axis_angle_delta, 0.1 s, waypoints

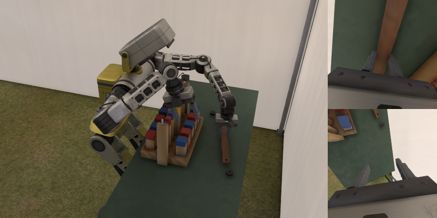R 408 -330 385, 38 0 -92, 92 2 38, 71. L 525 54 28, 0 0 -100, -98 -20 0, 33. Base. Camera 641 -1367 1162, -25 78 -57, 95 30 0

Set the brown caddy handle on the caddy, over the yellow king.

right position: 0.0 -0.1 0.1; rotation: 0.24 0.60 -0.77 0.6
left position: -2.3 -0.8 4.3; rotation: 0.51 -0.14 0.85 0.5; gripper: 2.1
base: 0.0 0.0 0.0
